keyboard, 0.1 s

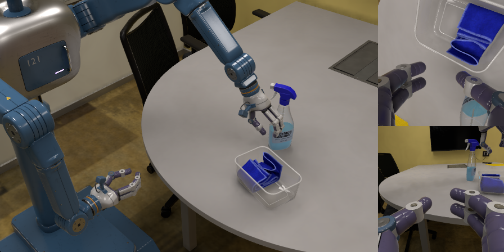R -211 984 1045, 66 0 75, 75 0 -66, 24, tips 0 -21 145, 12 20 146, -12 20 147. L 228 905 1151, 42 89 -19, -65 44 63, 40, tips 0 29 145, 12 -28 147, -12 -28 146. Camera 1109, -2 61 80, 100 3 0

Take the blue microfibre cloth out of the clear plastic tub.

L> a1 f18 s3 i1 e3 l1
